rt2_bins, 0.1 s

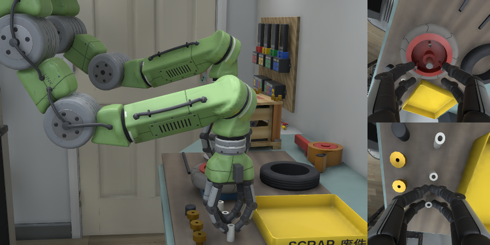R 460 -249 44, 0 0 -100, 99 16 0, 0, tips 19 -6 146, 18 7 146, -18 12 147, -18 -14 146. L 503 -20 123, 6 -10 -99, 87 49 0, 55, tips 18 35 147, 18 -36 147, -18 -35 146, -18 36 147. Base. Camera 275 -1089 442, 11 97 -22, 99 -11 1

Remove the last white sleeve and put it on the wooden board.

0 128 128 128 128 128 128 215 128 122 128 128 134 128 128 133 128 128 123 128 128 128 123 128 128 128 163 128 127 128 128 128 128 128 128 128 128 128 128 128 128 128
